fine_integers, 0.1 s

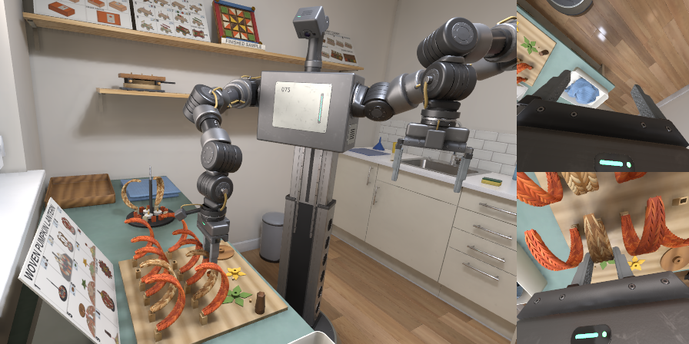R 580 -38 153, 3 -2 -100, -48 -87 0, 36. L 430 430 442, 0 0 -100, 0 100 0, 110. Base. Camera 1155 415 598, -85 -47 -25, -50 86 7
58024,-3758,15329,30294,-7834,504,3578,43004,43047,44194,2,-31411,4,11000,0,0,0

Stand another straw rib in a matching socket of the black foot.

58039,-3740,16312,30305,-7848,522,37,42993,43048,44196,0,-31425,1,11000,3,0,4
